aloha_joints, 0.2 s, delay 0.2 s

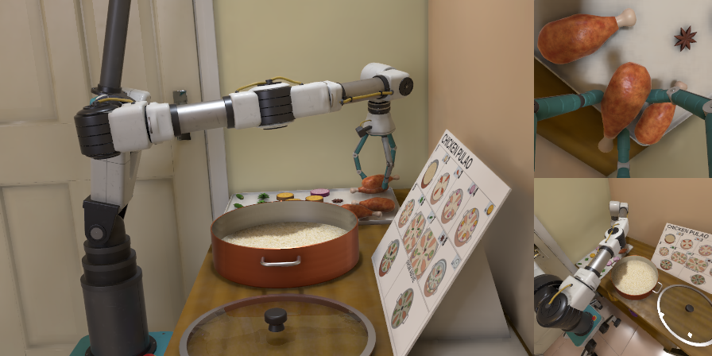R joints 108 -6 -95 30 -76 85 109, 744 156 64, 0 16 -99, -30 94 16, 51, tips 0 -32 199, 28 17 199, -27 16 199. Torso joints 174. Base. Camera 564 -1601 549, -7 96 -25, 100 6 -7
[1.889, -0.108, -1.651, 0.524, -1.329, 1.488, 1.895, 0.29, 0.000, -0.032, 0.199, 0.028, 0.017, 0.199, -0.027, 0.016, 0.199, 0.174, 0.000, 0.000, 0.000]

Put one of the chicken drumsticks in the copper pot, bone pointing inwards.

[1.954, 0.146, -1.632, 0.899, -1.357, 1.565, 1.468, 0.21, 0.000, -0.024, 0.198, 0.022, 0.009, 0.197, -0.021, 0.011, 0.197, 0.174, 0.000, 0.000, 0.000]
